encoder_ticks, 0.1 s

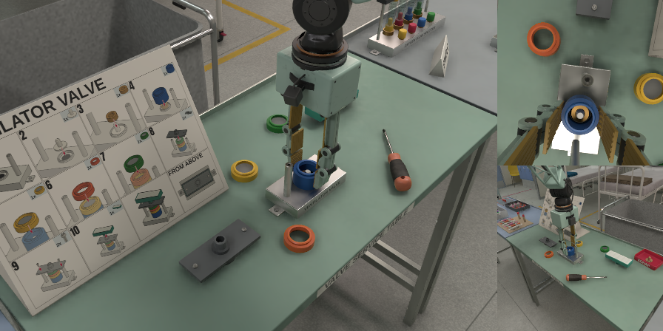R joints -28 52 80 0 47 -61, 838 435 61, 0 0 -100, 100 -1 0, 54. Torso joints 157. Camera 379 1066 736, 53 -54 -66, -71 -70 0
1726,2645,2962,2047,2586,1354,54,157

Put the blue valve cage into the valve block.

1726,2645,2962,2048,2585,1354,74,156
